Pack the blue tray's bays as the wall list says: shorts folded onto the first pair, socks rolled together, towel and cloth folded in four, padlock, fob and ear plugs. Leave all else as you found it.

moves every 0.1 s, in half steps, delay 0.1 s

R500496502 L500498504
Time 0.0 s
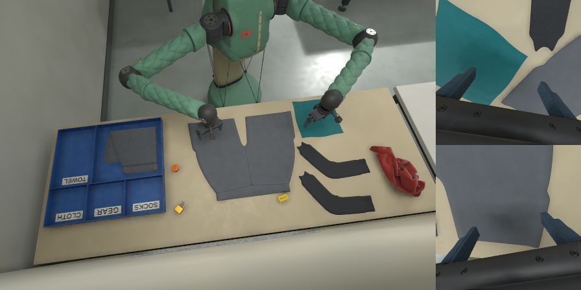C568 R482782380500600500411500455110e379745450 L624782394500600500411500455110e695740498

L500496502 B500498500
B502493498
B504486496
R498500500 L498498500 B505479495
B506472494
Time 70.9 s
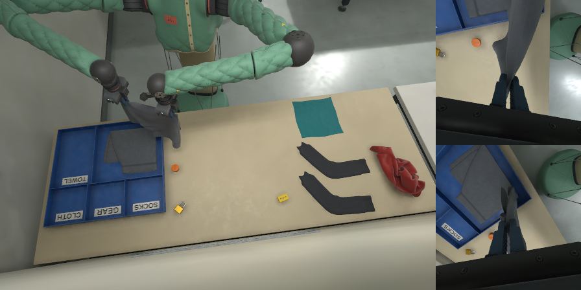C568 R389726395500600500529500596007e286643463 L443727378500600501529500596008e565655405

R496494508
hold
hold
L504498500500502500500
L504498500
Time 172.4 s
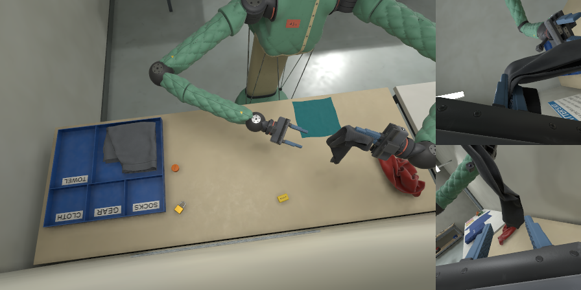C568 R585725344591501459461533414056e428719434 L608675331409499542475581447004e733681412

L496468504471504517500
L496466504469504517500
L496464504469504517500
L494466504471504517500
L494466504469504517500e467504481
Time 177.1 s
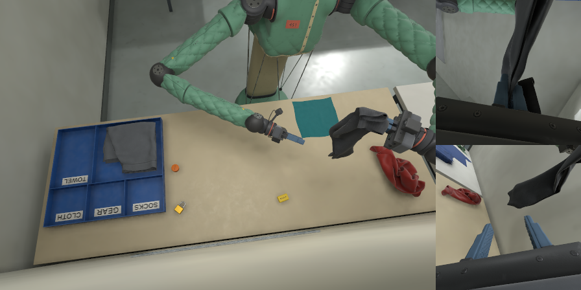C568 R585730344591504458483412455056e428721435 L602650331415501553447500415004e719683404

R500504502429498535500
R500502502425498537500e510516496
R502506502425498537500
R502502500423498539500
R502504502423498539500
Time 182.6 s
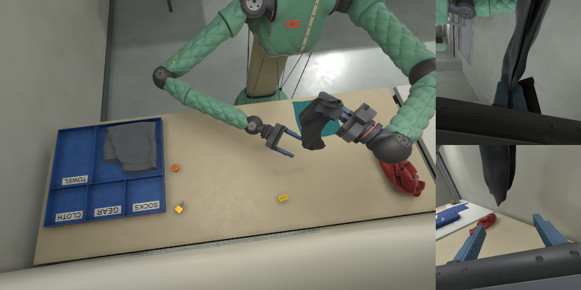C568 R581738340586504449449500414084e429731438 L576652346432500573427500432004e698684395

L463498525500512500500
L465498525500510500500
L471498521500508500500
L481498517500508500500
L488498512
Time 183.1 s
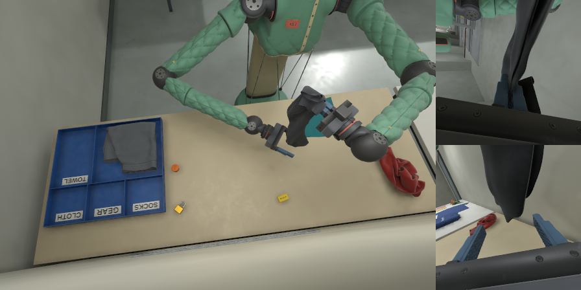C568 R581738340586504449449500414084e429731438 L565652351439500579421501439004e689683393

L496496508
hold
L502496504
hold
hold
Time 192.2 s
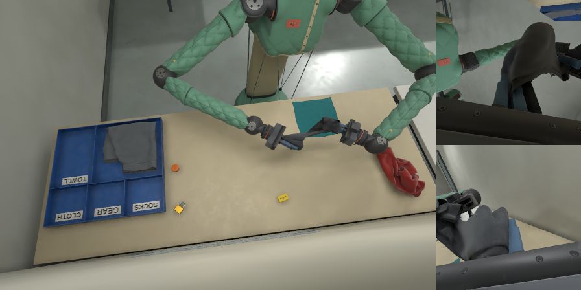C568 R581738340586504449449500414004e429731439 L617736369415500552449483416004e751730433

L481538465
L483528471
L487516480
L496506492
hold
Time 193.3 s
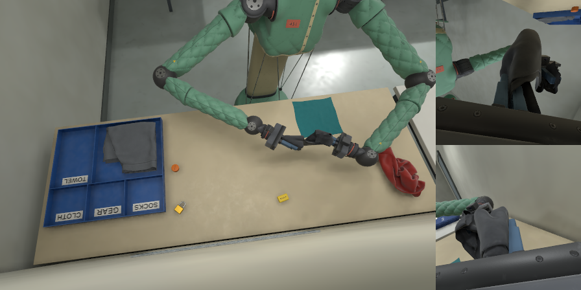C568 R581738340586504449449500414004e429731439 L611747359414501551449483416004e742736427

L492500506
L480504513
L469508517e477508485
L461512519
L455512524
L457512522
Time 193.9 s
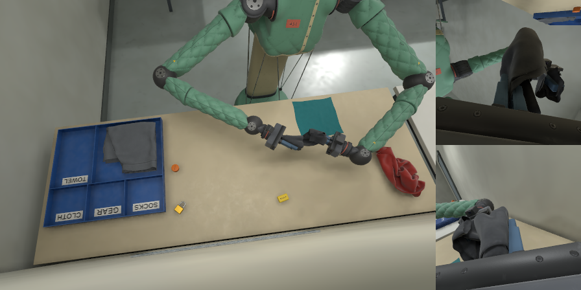C568 R581738340586504449449500414004e429731439 L605749362414501551449483416004e739737425

L463510519
L469508519
L477506515
L482504511
L492500506e486500489
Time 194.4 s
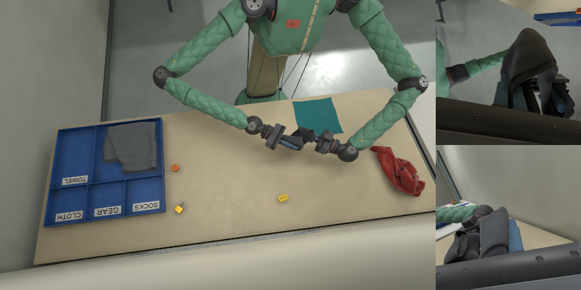C568 R581738340586504449449500414004e429731438 L594753367414501551449483416004e735741424

hold
hold
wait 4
L500498502
hold
hold
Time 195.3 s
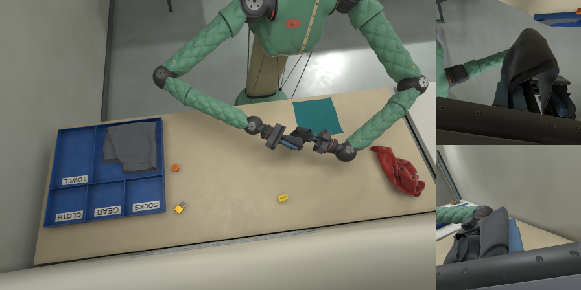C568 R581738340586504449449500414004e429731438 L593753367414501551449483416004e735740423

L502496502
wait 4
R502498504502500498500
R502498504504500498500
R502498504506502498500
R502498504508502496500
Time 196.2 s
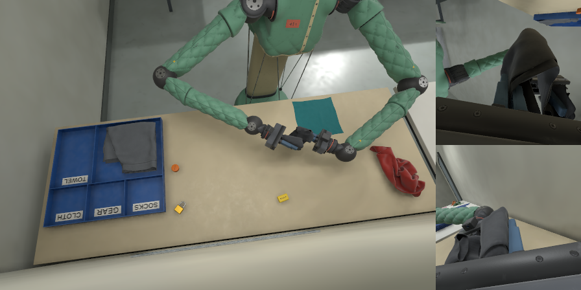C568 R581738340586504449449503414004e429731439 L593753367414501551449483416004e735740423

R504500504510500496500
R502498504512500494500e508510494
R502498504514502491500
R502500504520502489500
R504500506524502487500
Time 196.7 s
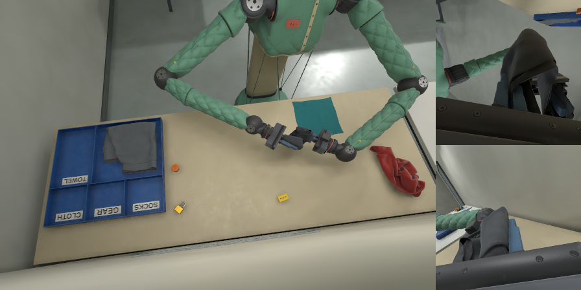C568 R582739341586504448449516416004e429734439 L593753367414501551449483416004e735740423

R504498506529502485500e508508494
R504498506537502481500
R504498506543502476500e506502492
R504500508551500470500e506500490
R506498508563500466500e504492488
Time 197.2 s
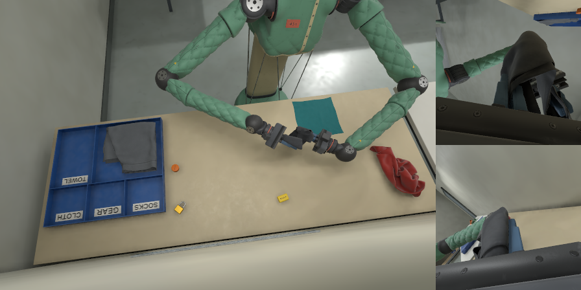C568 R582740341586506449454553429004e430737440 L593753367414501551449483416004e735740423

R508496510571500461500e503476482
R510494512573500459500e501460476
R510496512563500466500e499458476
R508494510545502476500e503470480
R508492508535502481500e508496488
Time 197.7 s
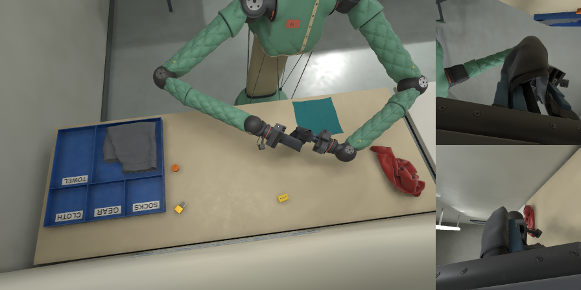C568 R582740342588507453480595476004e429732439 L593753367414501551449483416004e735741423

R508496508537500479500e512516492
R506496506547502474500e510522496
R504492504555502470500e512532500
R504496506559500466500e514536499
R506494508559500466500e514536499
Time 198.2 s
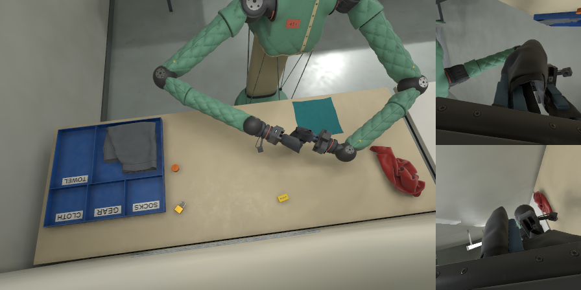C568 R582740343589505455505598521004e429732439 L593753367414501551449483416004e735740423

R506492506555502470500e512526498
R504494506549502472500e510518496
R504492506541500474500
R504492506535500479500e510514494
R504492506531500483500e508502492
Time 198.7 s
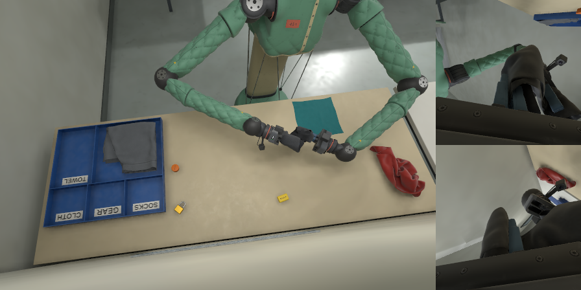C568 R583739344590502456529573562004e430735440 L593753367414501551449483416004e735741423

R504492506526500487500e508504492
R504492506520500489500e508506492
R502492504516500491500e506504492
R502492504512500492500e506502492
R502494504510500494500e508502492
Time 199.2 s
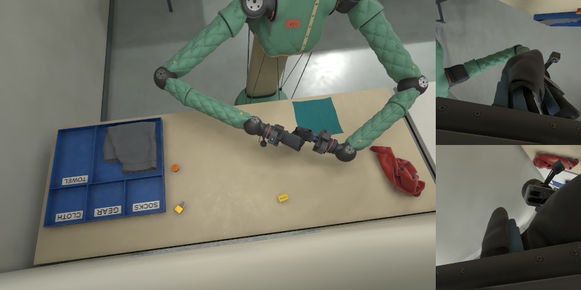C568 R583737344590501456536555575004e429733439 L593753367414501551449483416004e735740423

R502494504508500496500
R502494504506500496500
R502494504506500498500
R504494504504500498500
hold
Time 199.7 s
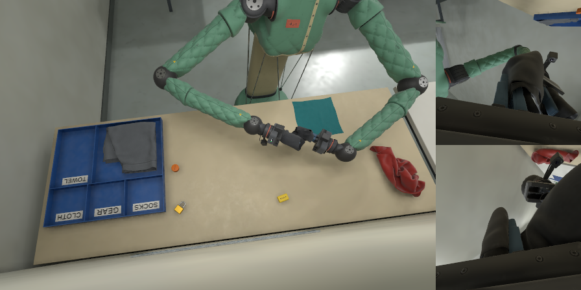C568 R583737345590500456538549578004e429733439 L593753367414501551449483416004e735740423

R502496502502500500500
hold
hold
hold
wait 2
L499496486492500504500
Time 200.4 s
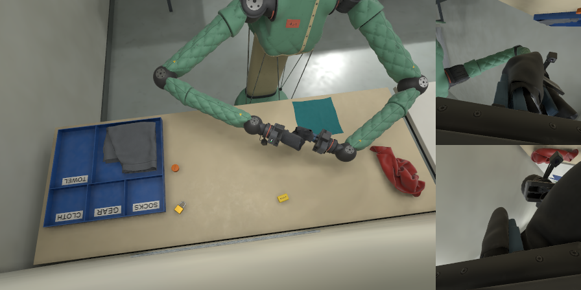C568 R584737345590500456538548579004e429732439 L593753367414501551449483416004e735740423

L499492470484500511500
L499492464480500513500
L499492466480498511500
L499494482488500506500
hold
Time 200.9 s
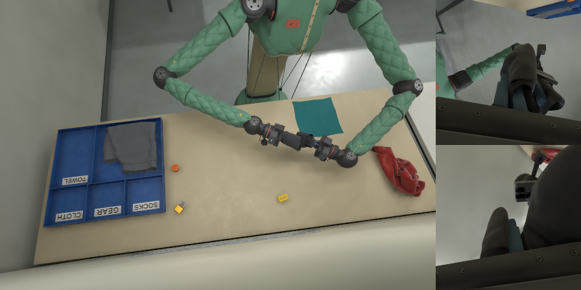C568 R584737344590500456538548579004e429732439 L592752359414501551451467419004e730742420

hold
hold
hold
hold
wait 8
R502498504520500489500
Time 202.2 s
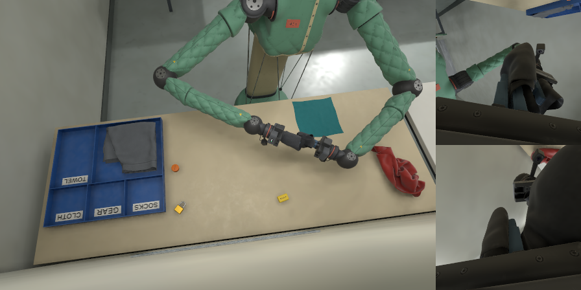C568 R584736345590500456538548579004e429732439 L592752359414501551451466419004e729743420

R502496504541500480500
R502496502547500476500
R502496502547500476500
R502498502547500476500
R502496502545500478500
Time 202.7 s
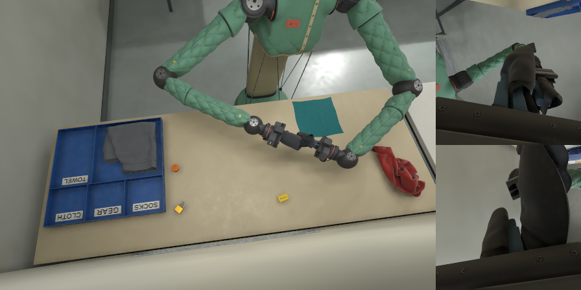C568 R584736345590500456543513589004e429732439 L592752359414501551451466419004e729743420

R502498504547500478500
R500498504547500478500
R500498502547500476500
R502496502547500476500
R504496504547500478500
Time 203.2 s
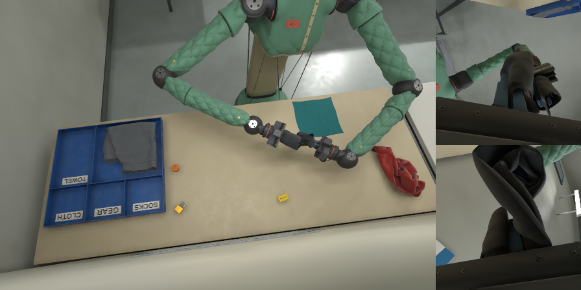C568 R583737344590500456541464584004e429731439 L592752359414501551451466419004e729743420

R502496504547500478500e503484486
R502496502545500478500
R502496502547500476500
R502496504547500476500
R500498504547500478500
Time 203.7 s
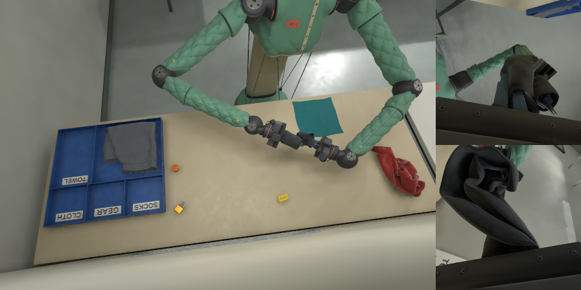C568 R584736344590500456528423558004e429729438 L592752359414501551451466419004e729743420

R500498504547500478500
R502496502547500476500
R502496502547500476500
R502496504547500476500
R502496504547500478500
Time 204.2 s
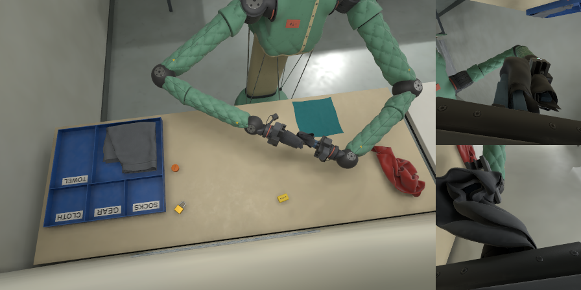C568 R584737344590500456508402517004e428727437 L592752359414501551451466419004e729743420

R502496504545500478500
R502496504545500476500
R502496504547500476500
R502496504547500476500
R500494504543500478500e505476484
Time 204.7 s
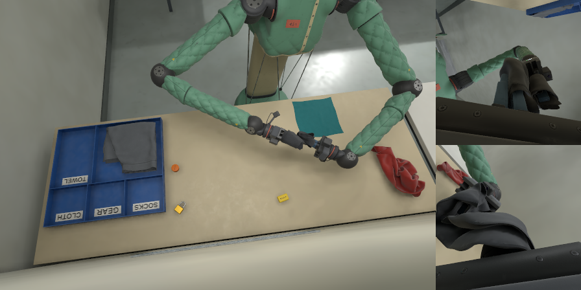C568 R584737344590500456487405472004e428725436 L592752359414501552451466420004e729743420

R500496504528500487500
hold
hold
hold
R502494504502500498500
R502494504514500491500 L500498506494498504500
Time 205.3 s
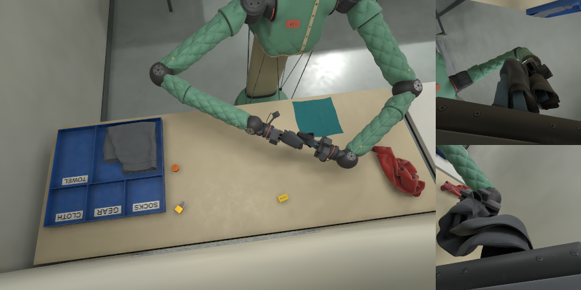C568 R583737344590501456478414453004e428722436 L592752359414501552451466420004e729743420

R504496504526500487500 L498496510490498506500
R504496504531500485500e507482484 L496496510490500506500
R502494504533502483500e505480486 L496496510488500506500
R502496504533502483500 L494496510488500506500
R502496506531500485500 L494496510488500506500
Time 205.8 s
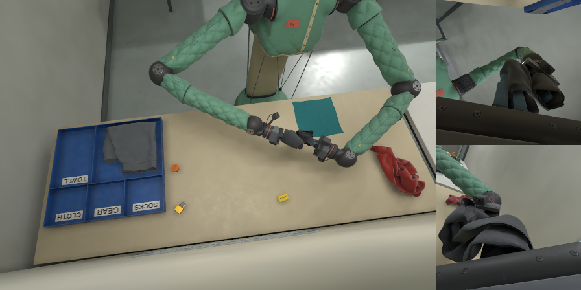C568 R583737344590501456469430436004e428720435 L591751360414500551454457422004e729745421

R504496506531500485500 L496496510488500506500
R504496504531500483500 L496496510488500506500
R504496504531500483500 L494496508488500506500
R504496504531500485500 L494494508488500508500e486506493
R504496506533500485500 L494494508488500508500e488506494
